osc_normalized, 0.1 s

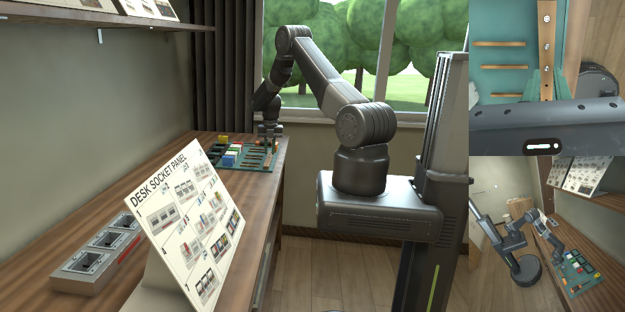R 375 -552 51, 0 0 -100, -100 -10 0, 20. Base. Camera 213 969 541, 20 -93 -32, -98 -21 0

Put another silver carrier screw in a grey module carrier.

[-0.001, 0.005, 0.000, 0.000, 0.000, 0.000, 0.64, 0.000, 0.000, 0.000]
